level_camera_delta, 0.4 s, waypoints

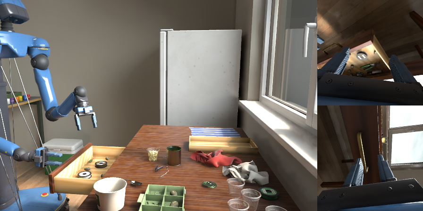R -531 519 1317, 99 7 -14, 8 -99 6, 36. L -438 400 1549, 22 94 -27, 75 1 66, 94. Base. Camera 1215, 0 17 99, 100 0 0

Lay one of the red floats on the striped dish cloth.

R507449491469492544503 L513502469501480502500
